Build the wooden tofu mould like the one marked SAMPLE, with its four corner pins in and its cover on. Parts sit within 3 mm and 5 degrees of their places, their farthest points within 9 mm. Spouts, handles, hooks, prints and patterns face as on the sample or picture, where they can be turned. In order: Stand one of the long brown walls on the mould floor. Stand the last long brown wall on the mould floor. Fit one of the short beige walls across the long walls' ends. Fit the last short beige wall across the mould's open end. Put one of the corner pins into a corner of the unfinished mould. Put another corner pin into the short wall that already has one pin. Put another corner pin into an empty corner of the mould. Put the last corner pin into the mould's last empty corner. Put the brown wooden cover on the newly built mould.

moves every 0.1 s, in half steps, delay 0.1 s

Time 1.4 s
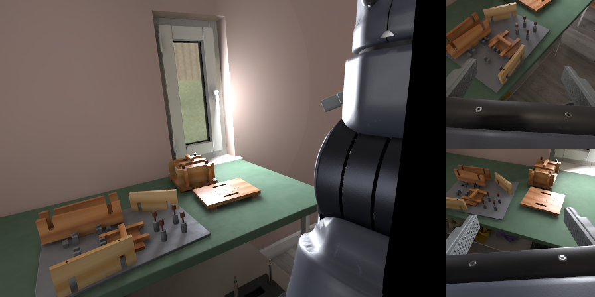C513 R550507365430536562564492577110e539435300 L421515317527555579592510462110e435441212

hold
B501498500
B502493501
B504486501
B506478502
B508471502
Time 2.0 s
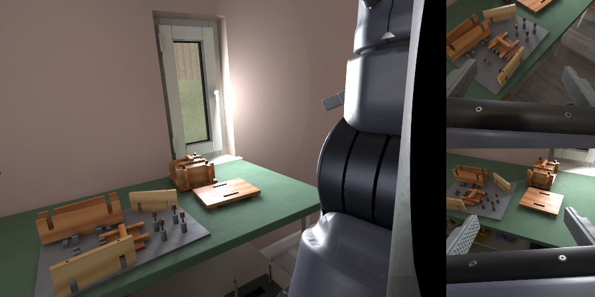C513 R552507368430536562564492577110e542435304 L423515321527554579592510462110e439441216

L503500503 B510464503
B511458503
B513452504
R503500500 B515447505
B517441505
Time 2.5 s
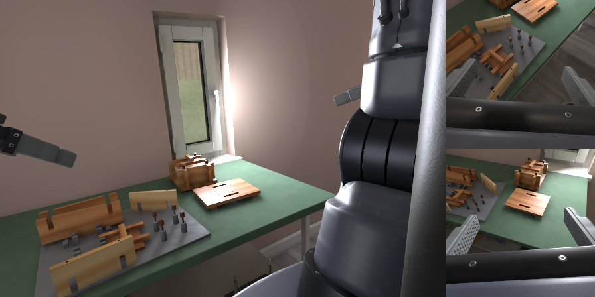C513 R566507387429536561563492578110e556435323 L437515337526555580592510463110e454441233

B517437505
B518434505
B519430506
B520429506
B520428506
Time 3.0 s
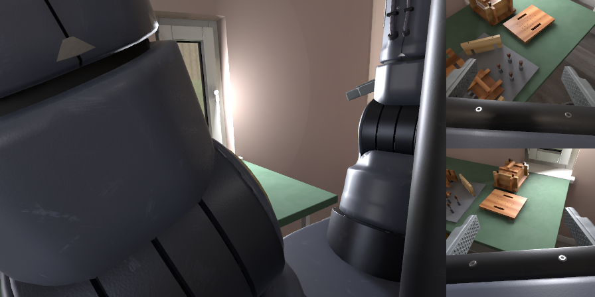C513 R586507416428536559561492579110e577435352 L458515364525555580593510465110e476441260

B521426506
B521426507
B520428506
B519430506
B519432506
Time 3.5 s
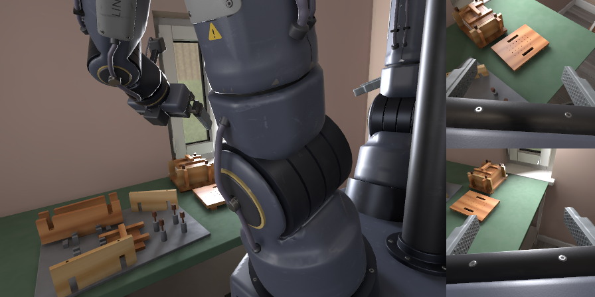C513 R607507449427536558559492580110e599435384 L480515394523555581594510467110e501441290

B518435506
B517439505
B516443504
B514448504
B513453504
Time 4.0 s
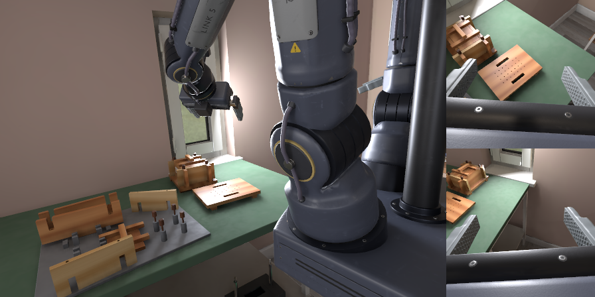C513 R623507476425536556558492581110e617435411 L498515419521555581594510469110e520441315

B511459504
B510466503
B507472502
B505480501
B503486501
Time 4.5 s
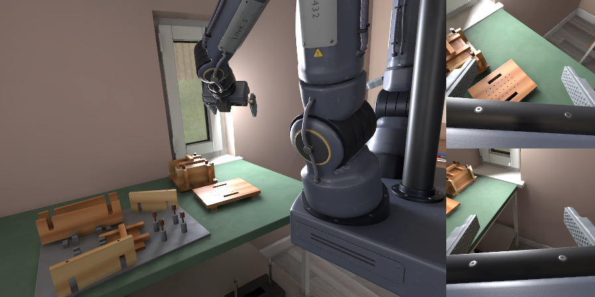C513 R632507491425536556557492582110e627435425 L507515433520555581595510470110e531441329

hold
hold
hold
hold
hold
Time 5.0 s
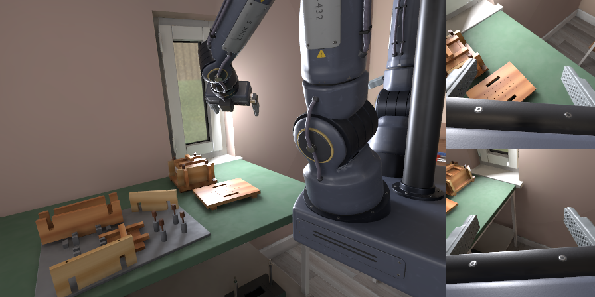C513 R633507492425536556557492582110e628435427 L508515433520555581595510470110e532441330

L480508497500500500460
L453518492500500500460
L425528492497500500460
L405536494494500503500
L393540498491498503460
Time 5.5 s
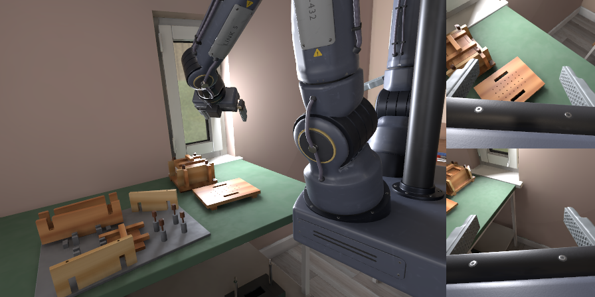C513 R633507492425536556557492582110e628435427 L494520432520556580595510469090e525440340

L388540502491498503460
L387540504491498503460
L391540505490498504469
L391540502491492503500
L392538501490484501500
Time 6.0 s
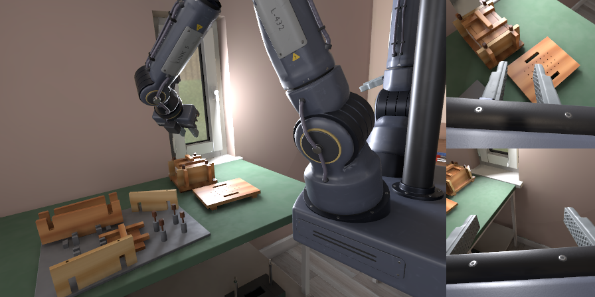C513 R633507492425536556557492582110e628435427 L466531433517563576595509471030e508444358

L408530497493474498500
L429522496494464497500
L445516495496460496500
L455514493497460494500
L458514491497458494500
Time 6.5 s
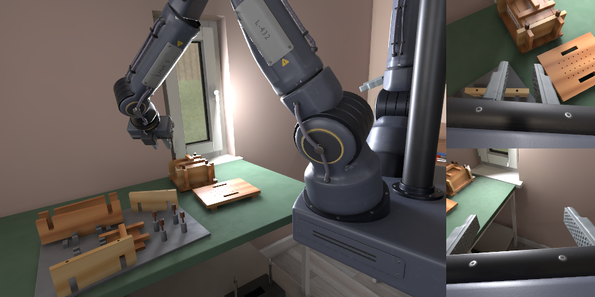C513 R633507492425536556557492582110e628435427 L447537433498567574600505499030e502448364

L459512489499458496500
L461512488499458496500
L461512485499458496500
L464512485497460494500
L462512484499460496500
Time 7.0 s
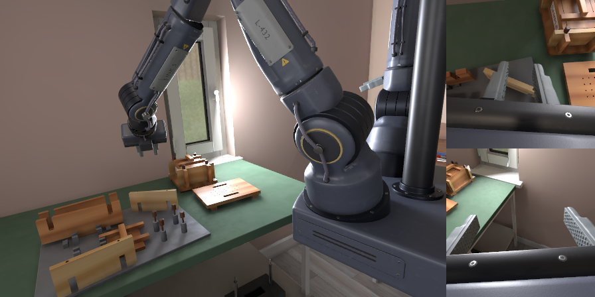C513 R633507492425536556557492582110e628435427 L436541430475569568594500535030e503447365

L462512484500460494500
L462514481500458494500
L464514480500458497500
L468514478500460497500
L468512478500460497500
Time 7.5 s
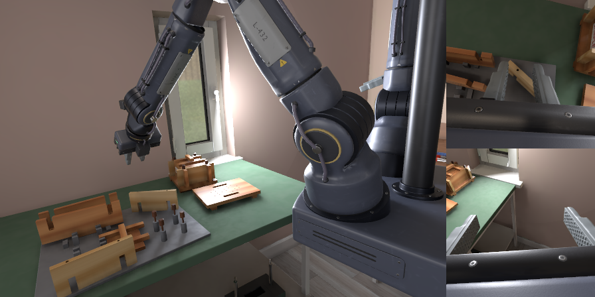C513 R633507492425536556557492582110e628435427 L426545425455570555575496566030e502448367

L468512478500460497500
L468512478500460497500
L468512475500460497500
L468512475499460499500e482512501
L469512474499458499500e480514500
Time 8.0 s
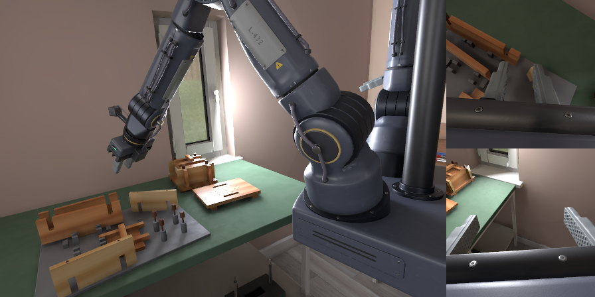C513 R633507492425536556557492582110e628435427 L418549420441572536547495588030e499450370

L468512473499458499500
L469512474500460497500
L469512474499460499500
L471512473499458499500
L472512474499460499500
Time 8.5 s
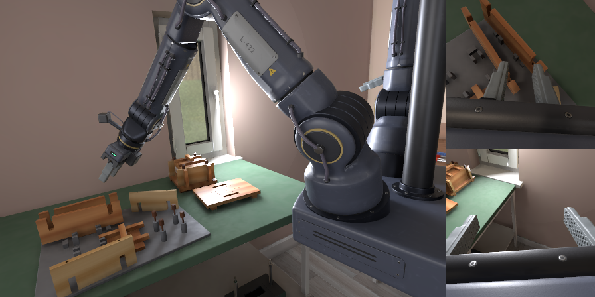C513 R633507492425536556557492582110e628435427 L409553413433574511511495599030e495455374

L472512474497460497500
L472512474497460497500
L474514475497460497500
L469514474496460499500
L465516475496460499500
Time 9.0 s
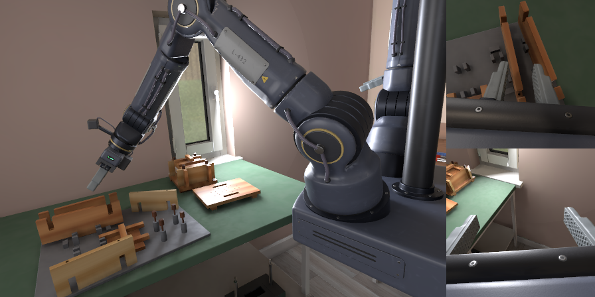C513 R633507492425536556557492582110e628435427 L402556407436575485475498597030e489462381

L458522477497464497500
L455528477499470499500
L464530482499482499500
L478530488
L490518496
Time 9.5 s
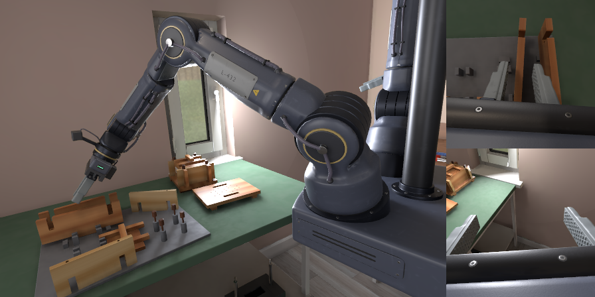C513 R632507492425536556557492582110e628435427 L392564402442576471455500589030e481474386

L499504499500500503500
hold
hold
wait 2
L501496499
hold
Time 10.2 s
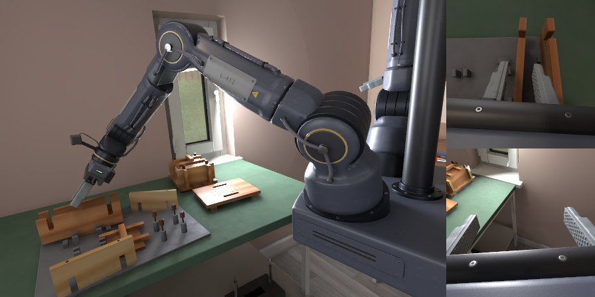C513 R633507492425536556557492582110e628435427 L392565402441575471455500589030e481475386

hold
hold
L501516499
L504534499
L504544499
L501540499
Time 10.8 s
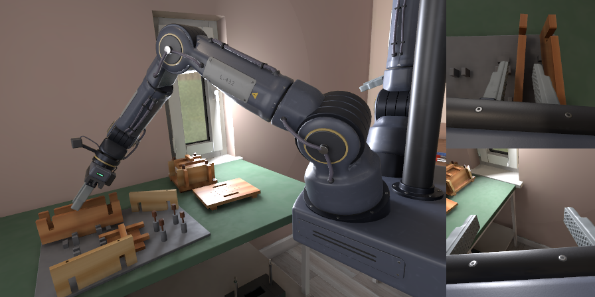C513 R633507492425536556557492582110e628435427 L392569402441576471455500589030e480477388

L501534499
L501524499
L501512499
hold
L501498499
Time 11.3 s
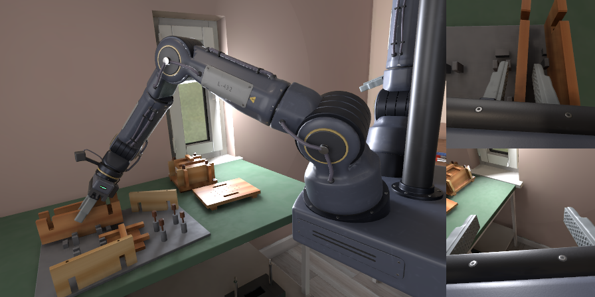C513 R633507492425536556557492582110e628435427 L392576402441575471455500589030e478481389

L501498499500500500469
L501498499
hold
hold
hold
